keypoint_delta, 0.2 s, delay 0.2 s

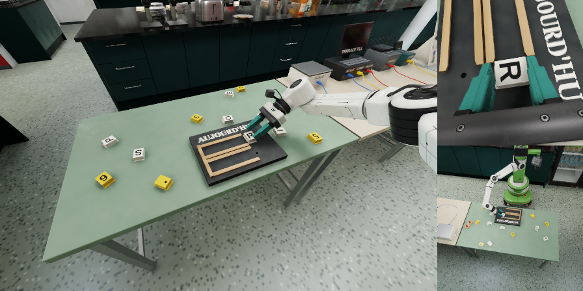R 138 437 482, -72 63 -30, -38 0 93, 43. Base. Head -29 47. Camera 495, 0 73 68, 100 0 0

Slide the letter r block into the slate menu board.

R460500484500503508506503492 B500500500
